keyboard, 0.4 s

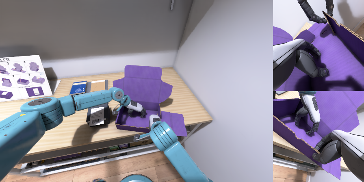R 81 526 229, -1 100 1, 13 0 99, 9, tips 16 37 123, 21 60 125, 4 61 125. L -1 580 340, 0 100 1, -100 0 -2, 49, tips 17 -15 124, 21 -79 125, 4 -80 125. Base. Head 0 46. Camera 1397, 0 72 70, 100 0 0

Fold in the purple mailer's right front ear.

R> d26 r29 s3 q6 j4 z17 thumb 0 -8 1 index 0 6 1 middle 0 3 0 L> thumb -2 1 0
